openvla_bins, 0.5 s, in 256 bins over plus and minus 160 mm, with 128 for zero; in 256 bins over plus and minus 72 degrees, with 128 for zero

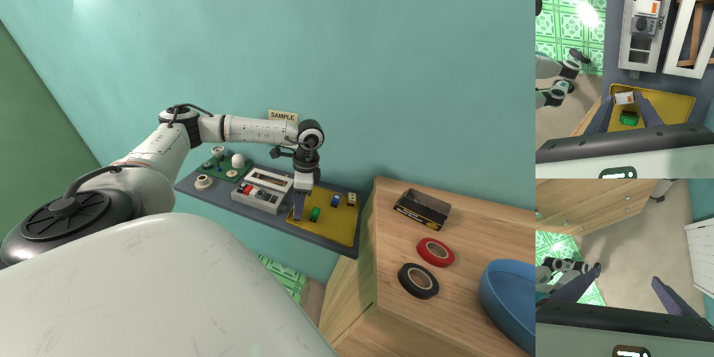R 503 443 -115, 0 79 62, 60 49 -63, 128. L 99 99 588, 0 79 61, 17 -60 78, 52. Base. Head 53 38. Camera 1343, 0 -79 -62

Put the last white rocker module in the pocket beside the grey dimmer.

128 128 128 128 128 128 255 128 128 128 128 128 128 59 128 128 128 128 128
